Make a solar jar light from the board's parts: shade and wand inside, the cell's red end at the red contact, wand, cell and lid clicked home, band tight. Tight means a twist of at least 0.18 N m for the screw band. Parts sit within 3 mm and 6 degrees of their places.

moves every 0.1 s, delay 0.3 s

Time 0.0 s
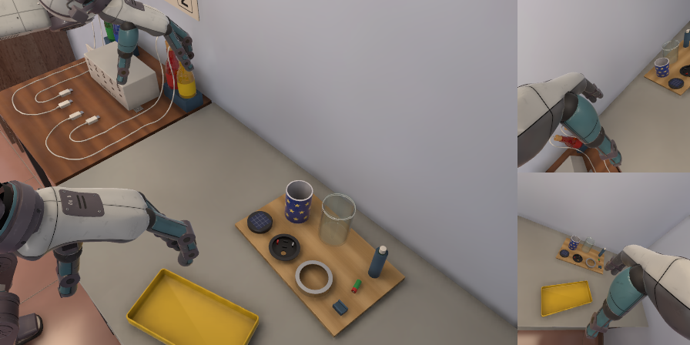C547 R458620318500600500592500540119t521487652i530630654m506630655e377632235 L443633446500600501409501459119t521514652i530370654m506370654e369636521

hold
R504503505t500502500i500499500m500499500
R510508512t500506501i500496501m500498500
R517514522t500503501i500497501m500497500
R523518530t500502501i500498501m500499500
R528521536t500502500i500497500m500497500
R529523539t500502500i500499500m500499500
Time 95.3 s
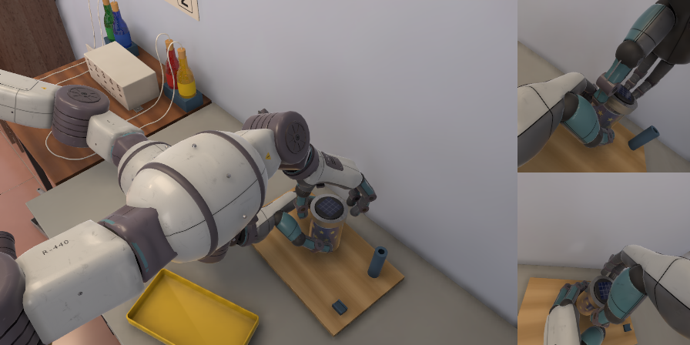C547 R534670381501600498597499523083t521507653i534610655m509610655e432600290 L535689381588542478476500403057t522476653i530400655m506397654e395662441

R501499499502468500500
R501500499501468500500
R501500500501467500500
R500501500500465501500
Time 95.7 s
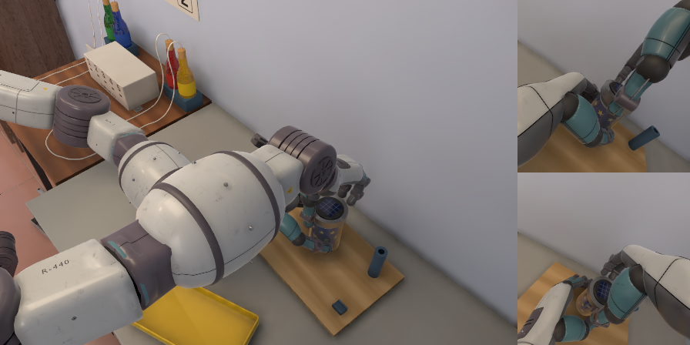C547 R534669381501600499575500566083t521507653i534610655m509610655e431604288 L535689381588542478476500403057t522476653i530400655m506396654e396663441

R501500500500462501500
R501500501500459501500
R501500501500459501500
R500500501500461500500
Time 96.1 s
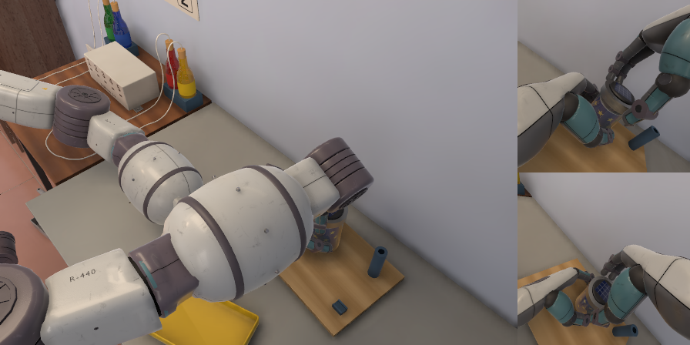C547 R534669380501600500535500594083t521507653i534610655m509610655e435611294 L535689381588542478476500403057t522476653i530400655m506396654e396663441

R500500500500467500500t500503500i500498500m500498500
R500500500499481501500t500505500i500495500m500495500
Rt500505500
Rt500505500i500495500m500495500
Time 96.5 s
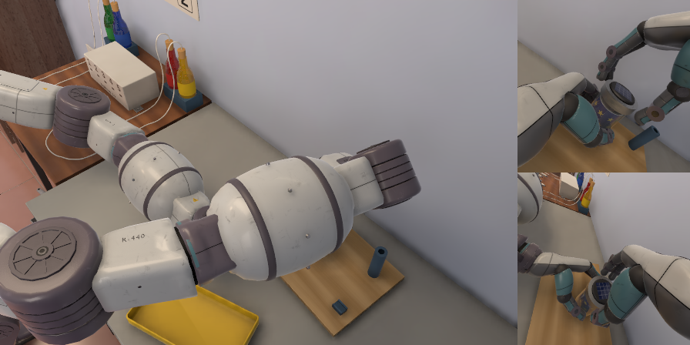C547 R535669380501600501477499597083t521507653i534610655m509610655e442616314 L535689381588542478476500403057t522476653i530400655m506396654e396663441

Rt500504500i500495500m500495500
Rt500504500i500495500m500495500
Rt500499500i499500500m501495500
Rt500501500i499499500m501499500
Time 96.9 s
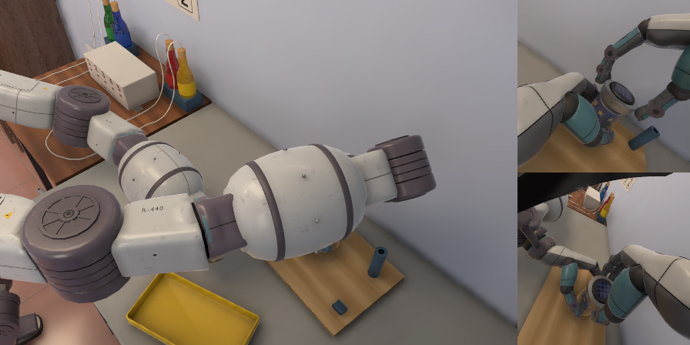C547 R535669380500600501461499592073t521512653i534605655m509605655e444616325 L535689381588542478476500403057t522476653i530400655m506396654e396663441

Rt501509500i499497500m500497499
Rt501516499i500493500m500495499
R500500500500504500500t501518498i500492499m500493498
R500500500500518500500t501517498i499490499m500491498
R499500500501532500500e486500440
